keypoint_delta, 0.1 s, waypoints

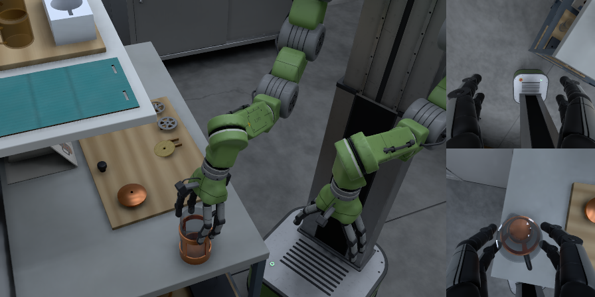R -23 933 720, -25 95 -17, -57 0 82, 75, tips 18 -49 151, 18 43 151, -18 42 151, -18 -44 151. L 281 915 680, -2 100 0, -75 -2 66, 126, tips 18 74 147, 18 -74 147, -18 -74 147, -18 74 147. Base. Camera 1901, 3 69 72, 100 -4 0

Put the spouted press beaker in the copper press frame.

R498501498530501461472500545t500476496i500527497m500526497r500474497 L500500499 B500500501
